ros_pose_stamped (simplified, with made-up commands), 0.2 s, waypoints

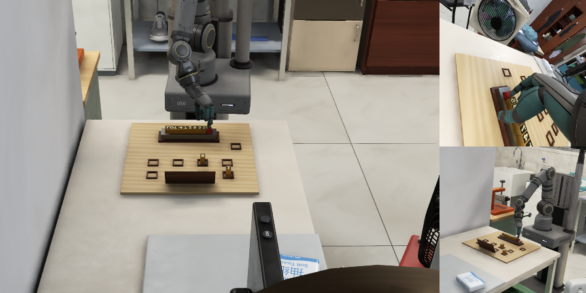R 388 43 60, 0 1 -100, 77 64 1, 26, tips 13 12 105, 12 64 106, 5 37 62. Camera 1970 112 1000, -84 -1 -55, -3 100 3
pose: {position: {x: 0.3877, y: 0.0426, z: 0.0600}, orientation: {x: -0.427, y: -0.904, z: -0.006, w: 0.001}}
gripper: {position: 0.0259}
thumb: {thumb_x: 0.0130, thumb_y: 0.0122, thumb_z: 0.1046}
index: {index_x: 0.0121, index_y: 0.0644, index_z: 0.1060}
middle: {middle_x: 0.0047, middle_y: 0.0370, middle_z: 0.0623}

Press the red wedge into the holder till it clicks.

pose: {position: {x: 0.3879, y: 0.0428, z: 0.0640}, orientation: {x: -0.427, y: -0.904, z: -0.002, w: 0.002}}
gripper: {position: 0.0257}
thumb: {thumb_x: 0.0131, thumb_y: 0.0131, thumb_z: 0.1046}
index: {index_x: 0.0126, index_y: 0.0655, index_z: 0.1050}
middle: {middle_x: 0.0047, middle_y: 0.0371, middle_z: 0.0619}
